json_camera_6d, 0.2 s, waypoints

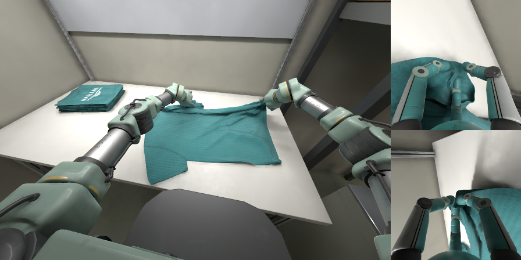R 400 -153 731, 16 -1 99, -62 77 11, 1, tips 0 -10 143, 7 3 142, -8 3 142. L -37 -191 878, 24 -1 97, 25 -97 -8, 29, tips 0 22 147, 20 -11 146, -21 -10 146. Base. Camera 499, 0 -72 -70
{"right": {"position": [0.400, -0.153, 0.731], "rotation": [0.765, 0.634, -0.116, -0.624, 0.773, 0.112], "gripper": 0.001, "thumb": [0.000, -0.010, 0.143], "index": [0.007, 0.003, 0.142], "middle": [-0.008, 0.003, 0.142]}, "left": {"position": [-0.037, -0.191, 0.878], "rotation": [-0.937, -0.260, 0.233, 0.249, -0.965, -0.076], "gripper": 0.029, "thumb": [0.000, 0.022, 0.147], "index": [0.020, -0.011, 0.146], "middle": [-0.021, -0.010, 0.146]}, "base": [0.000, 0.000, 0.000]}

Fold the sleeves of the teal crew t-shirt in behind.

{"right": {"position": [0.400, -0.153, 0.731], "rotation": [0.765, 0.634, -0.117, -0.624, 0.774, 0.113], "gripper": 0.022, "thumb": [0.000, 0.012, 0.129], "index": [-0.020, -0.012, 0.118], "middle": [0.019, -0.010, 0.120]}, "left": {"position": [-0.036, -0.188, 0.880], "rotation": [-0.937, -0.262, 0.232, 0.252, -0.965, -0.075], "gripper": 0.026, "thumb": [0.000, 0.018, 0.145], "index": [0.015, -0.009, 0.145], "middle": [-0.016, -0.010, 0.145]}, "base": [0.000, 0.000, 0.000]}
